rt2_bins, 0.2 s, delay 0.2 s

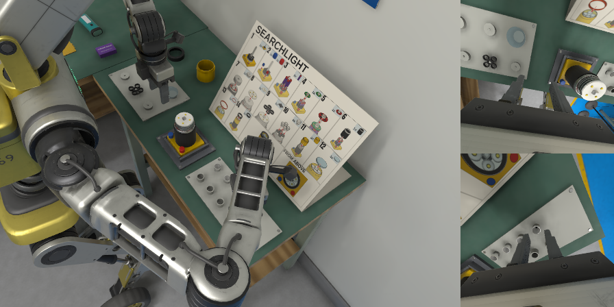R 373 -294 48, 0 0 -100, -28 -96 0, 30. L 305 69 120, 0 -1 -100, 11 -99 1, 52. Base. Camera 89 -610 860, 32 46 -83, 87 -49 6

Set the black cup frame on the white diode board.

0 128 128 128 128 128 128 186 122 160 112 128 128 128 135 128 128 128
